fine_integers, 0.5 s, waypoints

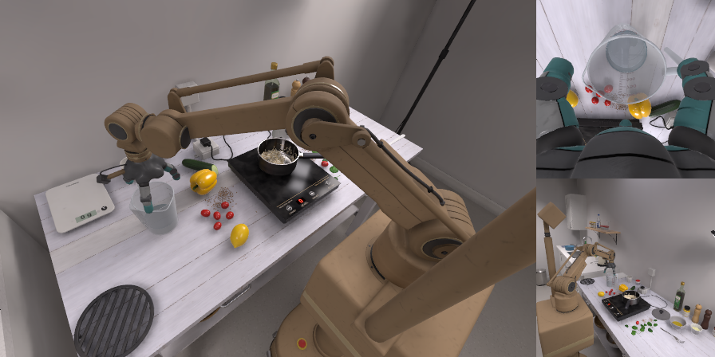R 617 416 186, 0 0 -100, 89 -47 0, 131, tips 0 -76 120, 66 38 119, -66 38 119. Camera 56 505 755, 49 -49 -72, -63 -77 9
61738,41568,18578,-26880,-16234,18,13130,0,-7648,11967,6568,3792,11933,-6567,3792,11934

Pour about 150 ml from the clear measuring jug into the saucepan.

61921,41782,16775,-26870,-16248,18,13089,0,-7576,11911,6560,3826,11925,-6560,3826,11925
